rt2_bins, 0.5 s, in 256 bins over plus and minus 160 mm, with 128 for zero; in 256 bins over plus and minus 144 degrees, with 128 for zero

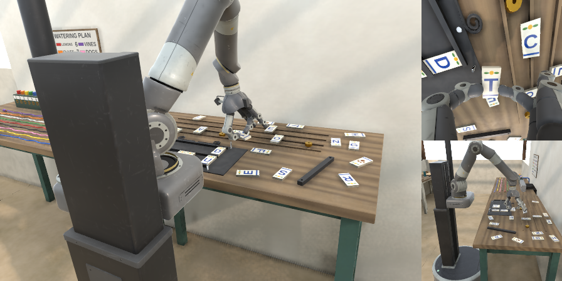R 554 -37 915, 8 -16 -98, 94 -31 13, 27, tips 0 -28 158, 30 105 172, 0 22 160, -30 108 171. Base. Camera -522 -505 1382, 80 46 -38, 47 -88 -6

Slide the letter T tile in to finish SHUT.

0 24 103 126 127 125 81 235 128 128 129 128 127 129 128 128 128 128 122 131 128 128 128
